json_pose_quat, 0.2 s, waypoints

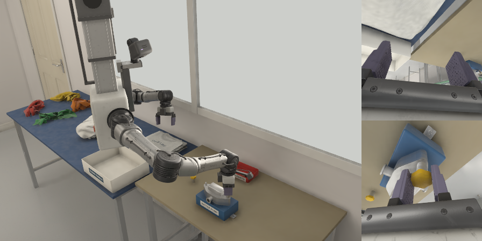R 475 -481 144, 0 0 -100, -29 -96 0, 32. L 326 221 190, -13 -32 -94, 79 -61 9, 94. Base. Camera -3 -1705 1173, 19 87 -45, 97 -25 -6
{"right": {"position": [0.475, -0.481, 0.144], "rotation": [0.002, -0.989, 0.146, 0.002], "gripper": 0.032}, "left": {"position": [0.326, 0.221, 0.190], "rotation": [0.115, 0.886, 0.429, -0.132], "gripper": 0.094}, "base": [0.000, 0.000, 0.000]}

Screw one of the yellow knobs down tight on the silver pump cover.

{"right": {"position": [0.475, -0.481, 0.145], "rotation": [0.002, -0.956, 0.293, 0.001], "gripper": 0.020}, "left": {"position": [0.326, 0.220, 0.190]}}
